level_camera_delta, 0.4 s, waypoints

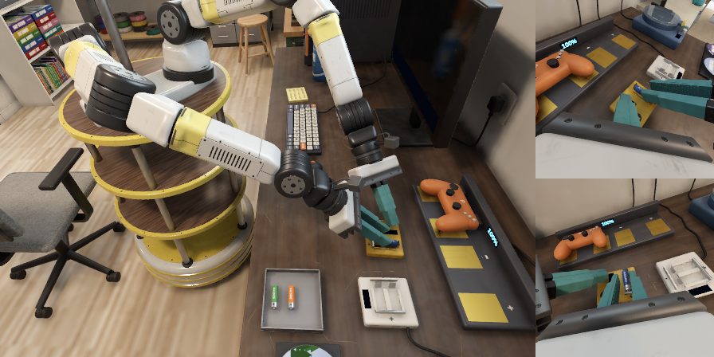R 213 594 429, 74 66 -11, -15 1 -99, 23. L 249 606 478, 27 67 -69, -93 0 -37, 0. Camera 648, -5 68 73, 100 7 0

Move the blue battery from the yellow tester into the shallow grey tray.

R508513499500500500500 L500514499500500500501
